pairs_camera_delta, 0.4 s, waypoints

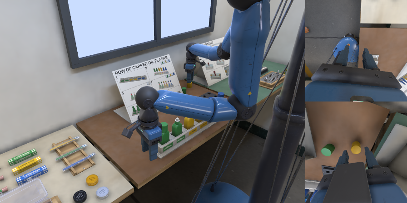R 261 -153 1584, 3 87 49, 41 -45 79, 52. L -11 183 820, 3 87 49, -51 -41 75, 43. Base. Camera 710, -2 -87 -49

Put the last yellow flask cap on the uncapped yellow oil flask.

R: position x=-1 y=+27 z=+17 rotation rx=+0.1 ry=+0.0 rz=+0.0 grip=-9 | L: position x=+0 y=+0 z=+0 | base forward=+0 left=+0 turn_left=+0.0
